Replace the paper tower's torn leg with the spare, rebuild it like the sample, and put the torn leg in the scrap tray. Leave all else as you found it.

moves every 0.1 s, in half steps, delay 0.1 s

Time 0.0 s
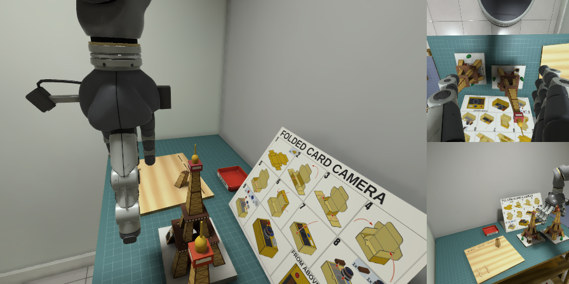C525 R473553323500600500470500595152t500408676i530590678m500590678r470590678e378463304

hold
R500494500
R500482500e500482500
R500466500e500464500
R500454500e500456500
R500448500e498458500
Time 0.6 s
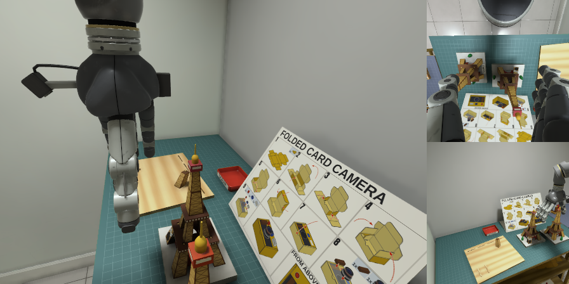C525 R473548323500600500470500595152t500408676i530590678m500590678r470590678e378459304

R500452500e498460500
R500460500e500460500
R500462500e500460500
R500466500e500460500
R500476500e502462500
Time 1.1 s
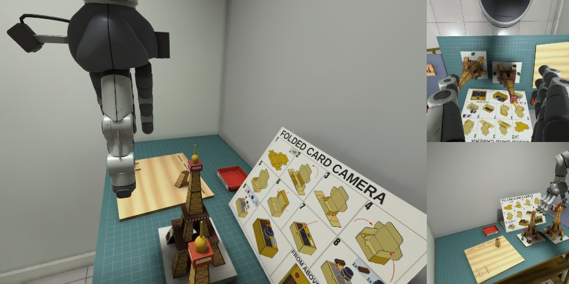C525 R473536323500600500470500595152t500408676i530590678m500590678r470590678e378447304

hold
R500500500
hold
hold
hold
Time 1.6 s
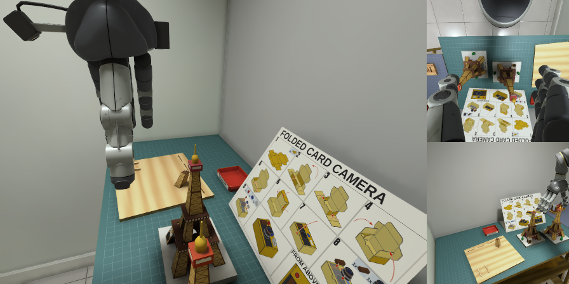C525 R473534323500600500470500595152t500408676i530590678m500590678r470590678e378443304

B502500500
B513500500
B528500500
B538500499
B538500499
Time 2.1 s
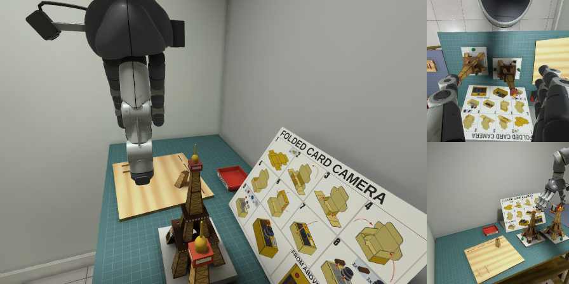C525 R480533326500600500470500595152t500408676i530590678m500590678r470590678e384443306

B527500499
B511500500
hold
hold
hold
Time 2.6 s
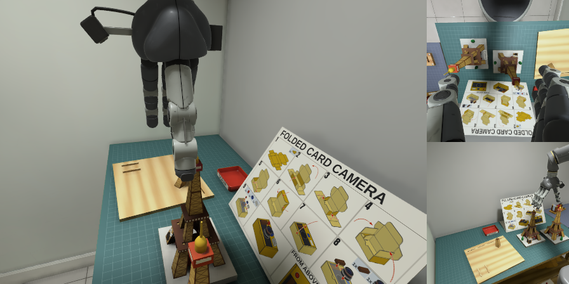C525 R489533328500600500470500596152t500408676i530590678m500590678r470590678e395443309

hold
hold
hold
Ri500503499r500503499
Ri500513494r500513494
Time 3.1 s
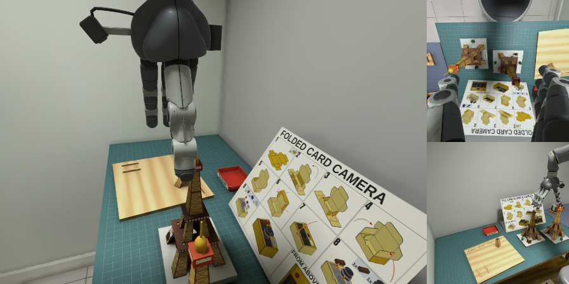C525 R489534328500600500470500596152t500408676i530590678m500590678r470590678e395443309

Ri500520490r500520490
Ri500528483r500528483
Ri500522485r500522485
Ri500512491r500512491
Ri500506495r500506495
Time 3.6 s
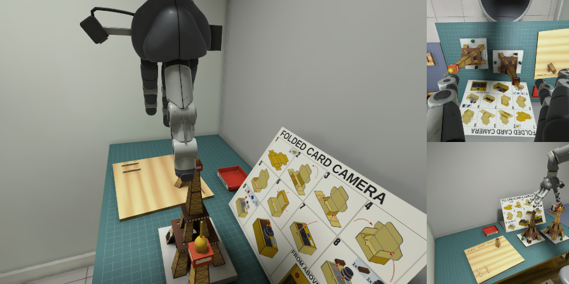C525 R489534328500600500470500596152t500407676i530620661m500590678r470620661e395443309

Ri500503497r500503497
Rt500501500m500499500
R499506504500504498500t500509500i500502498m500491500r500502498
R500514510501512496500t500512500m500488500
R499528524501526494500t500511500m500489500
R498546538502540490500t500509499m500490499
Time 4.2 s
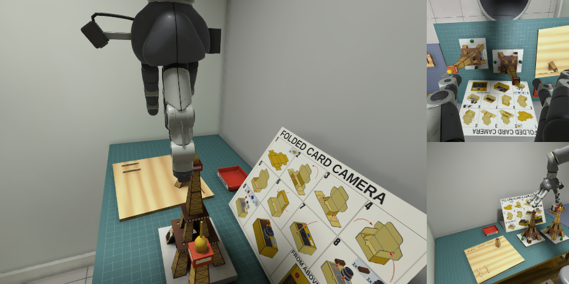C525 R489535329501600500475500597143t500415677i530622660m500582679r470622660e395443309

R499558547501548486500t500508499m500489499
R499562549499550484500t500507500m500489500
R498562551499552484500t500506500m500488500
R499562549499552484500t500507500m500488500
R499560549497550485500t500508500m500488500
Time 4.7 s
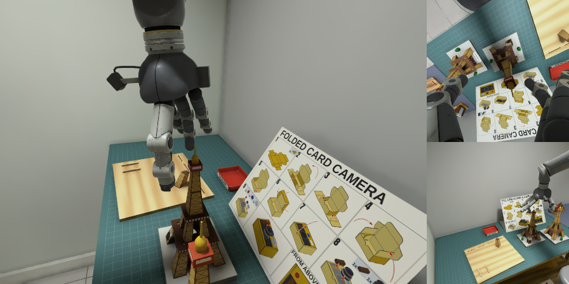C525 R490550342513599497519501598115t500426676i530622660m500565678r470622660e395443313

R499560549494548487500t500508500m500488500
R500560549493548486500t500509500m500488500
R500562549493550486500t500509500m500488500
R502564549490552488500t500510500m500495500
R504572554488558487500t500510500m500495500
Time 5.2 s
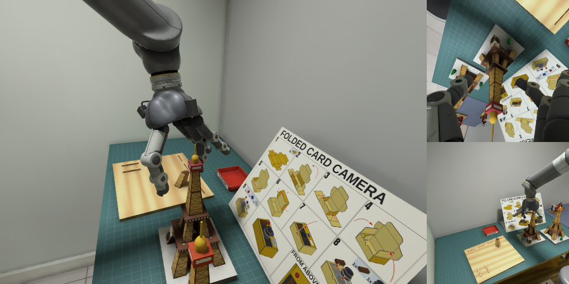C525 R490567355521596483563501578086t500438676i530622660m500547678r470622660e404447324

R504576552488558487500t500510500m500497500
R504564540487546491500t500509500m500497500
R504546521491534494500t500511500
R506528501495524495500t500503499i500502498m500492499r500502498
R504514491498514498500i500503497m500499500r500503497
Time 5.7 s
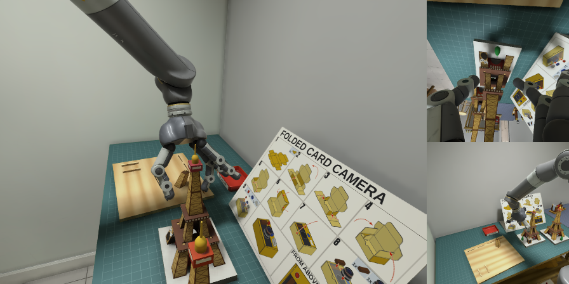C525 R491585366516592463591501540068t500451676i530622660m500542678r470622660e417461345

Rt500502500m500498500
R500500498500500500500t500504500i500505496m500503500r500505496
Rm500502500
R500500500i500503497r500503497
R501500496
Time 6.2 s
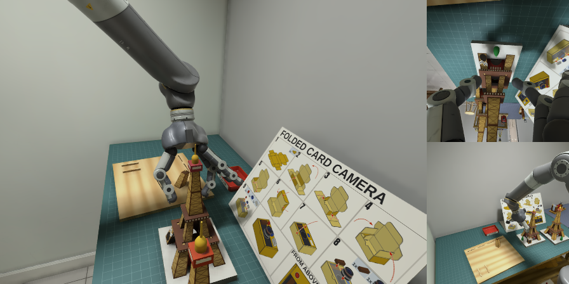C525 R491587365514591461594500534062t500455676i530624658m500540678r470624658e418463346

R500502490
R502504482
R504510468
R508516459
R512520460
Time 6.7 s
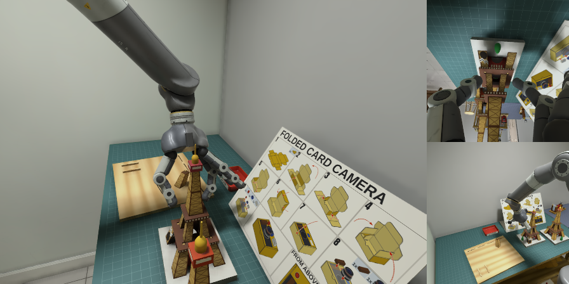C525 R492588360514591461594500535061t500456676i530625657m500541678r470625657e418462345

R513516466500502500500
R509512477
R503508486t500505500m500495500
hold
R500500498498500500500t500505500
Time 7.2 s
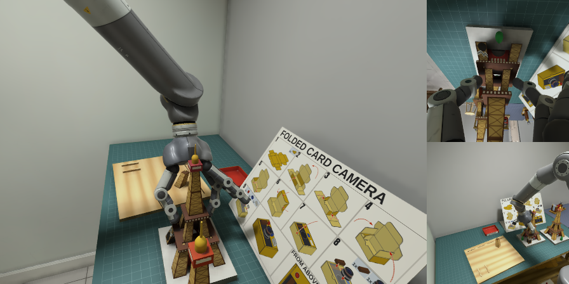C525 R494592352514591461594500534060t500457676i530625657m500540678r470625657e421463343

R502498500496500499500t500505500m500495500
Rt500505500m500495500
R500500502498500500500t500505500m500495500
R498500500498500498500t500500499m500495500
R500502500498500498500t500502499i500499501m500497499r500499501
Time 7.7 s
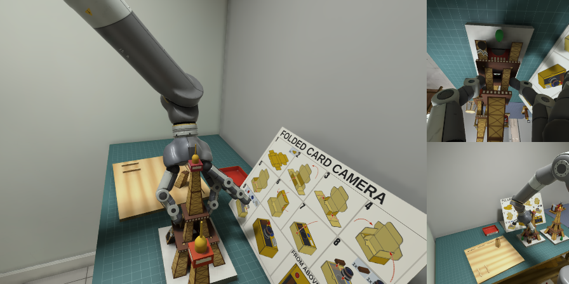C525 R494592352514590459594500534047t500463676i530625657m500533678r470625657e421463344

R500502502496498499500t500506499i500495504m500491498r500495504
Rt500512498i500493506m500485496r500493506
R500500500498500500500t500514497i500493506m500482495r500493506
Rt500513497i500492506r500492506
R500500500498500500500t500513497i500492506m500481495r500492506
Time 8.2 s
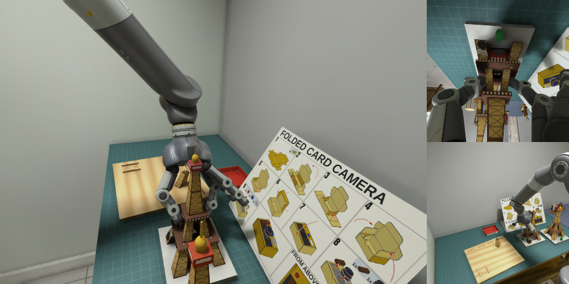C525 R494592352516589457594500534043t500464676i530619662m500531678r470619662e421464345

R500498500496500499500i500492506r500492506
Rt500513497i500492505r500492505
R500494500498500498500i500492505m500481494r500492505
R500490500i500492505r500492505
R500488500i500492505r500492505
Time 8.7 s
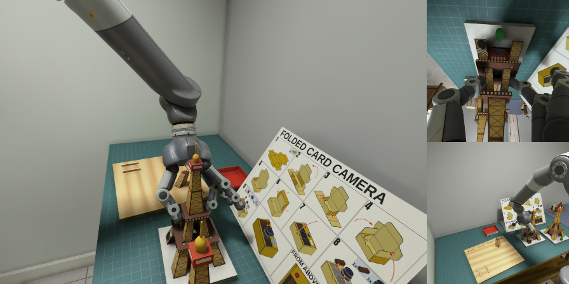C525 R494592352516588455594500534043t500465676i530607670m500531678r470607670e420464346

R500484500i500493503r500493503
R500480500i500496502r500496502
R498482500i500498501r500498501
R500490500i500496501r500496501
Ri500497501r500497501
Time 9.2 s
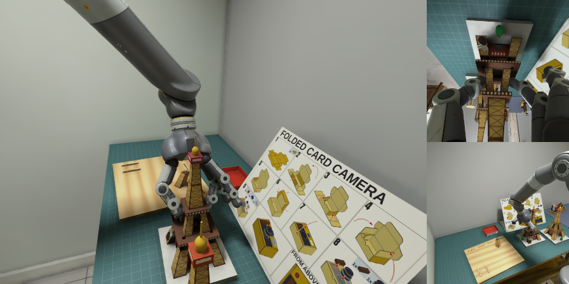C525 R494587352517588455594500534043t500465676i530599675m500531678r470599675e418462345

R500500500i500497501r500497501
hold
hold
R500498500
R499492504
R496486509
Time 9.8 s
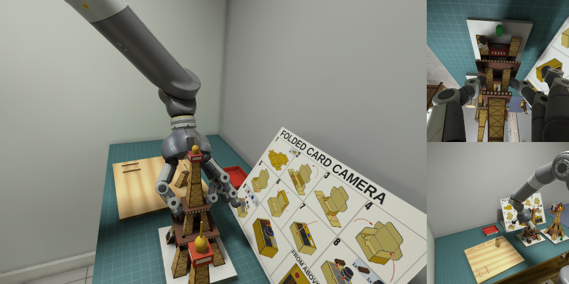C525 R494587352517588455594500534043t500465676i530595676m500531678r470595676e418462345

R491488525
R485492544m500480494
R478496569
R471498586
R466500599
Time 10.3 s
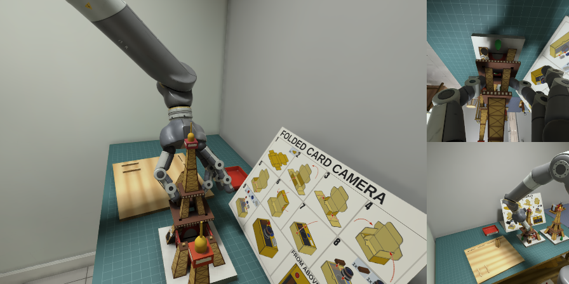C525 R490585365517588455594500534043t500465676i530594676m500531678r470594676e416463348

R463502607
R463502605500496500500
R467504595500488500500
R472504578500470500500
R475502562500454500500
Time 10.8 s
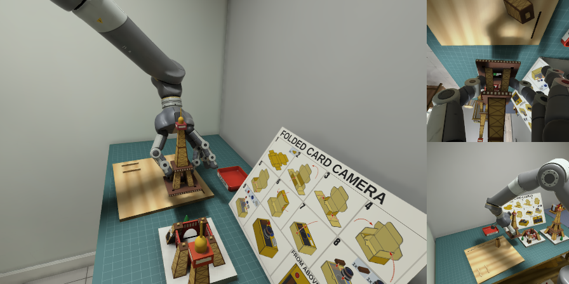C525 R481585392520588456591500541043t500465676i530594676m500531678r470594676e413469360

R477500553500448500500
R478502549500446500500
R480502547502446500500
R480502547502446500500
R482500547500446500500
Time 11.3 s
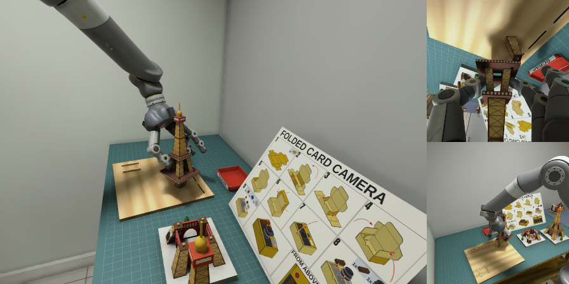C525 R475586407538588471560500580043t500465676i530594676m500531678r470594676e407466361

R480502549500446500500
R482502547500448500500
R483500546502448500500
R483502546502446500500
R483504546500446500500
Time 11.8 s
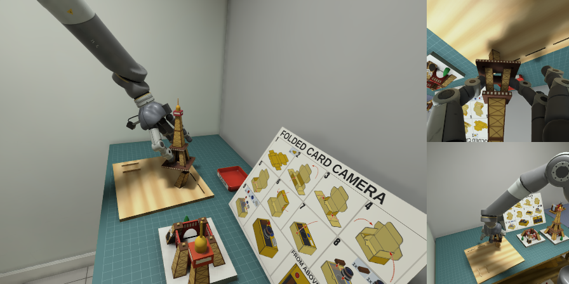C525 R470587421548588494512500599043t500465676i530594676m500531678r470594676e404463358

R483506546500446500500
R482506547502446500500
R485506546502448500500
R485510546500446500500
R485514544500446500500
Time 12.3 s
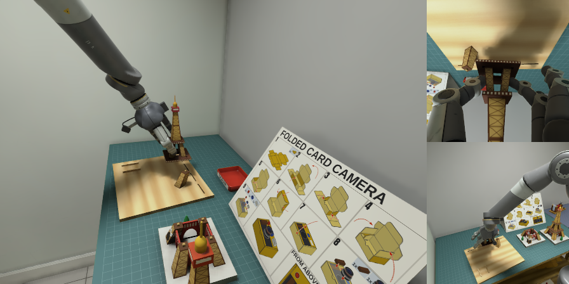C525 R466589435544588518461501592043t500465676i530594676m500531678r470594676e405461355

R487514544502446500500
R487516544502446500500
R488522542502448500500
R490532539502450502500
R491540535502452502500
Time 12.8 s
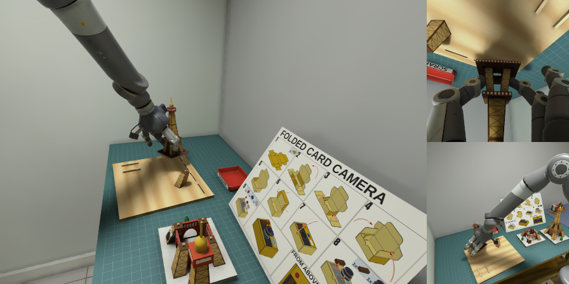C525 R461594448529588538420501560043t500465676i530594676m500531678r470594676e416466353

R496546522502466500500
R498550512502482500500
R497542505
R500530500
R500516498500500500500
